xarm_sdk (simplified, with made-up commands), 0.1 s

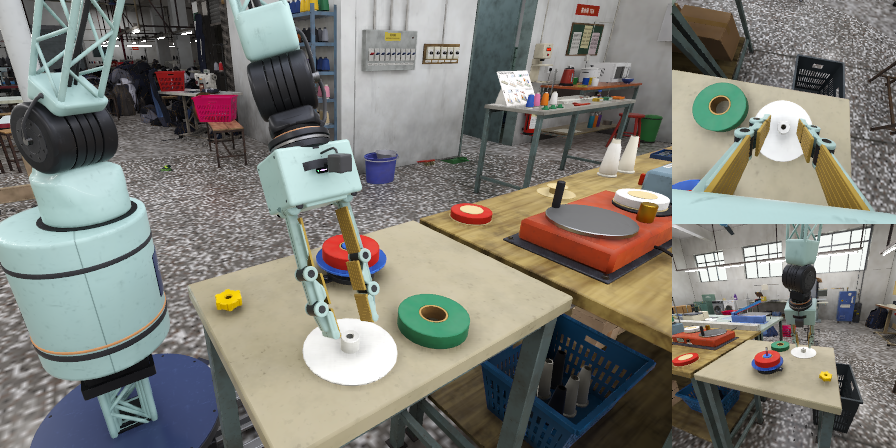R 327 -605 62, 2 -48 -88, -100 -3 0, 54. Camera 71 -983 402, 49 77 -40, 85 -53 0
arm.set_servo_cartesian([327.1, -604.9, 61.7, -180.0, -28.5, -88.2])
arm.set_gripper_position(259)

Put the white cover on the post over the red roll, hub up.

arm.set_servo_cartesian([327.6, -609.9, 45.7, -179.9, -28.6, -88.3])
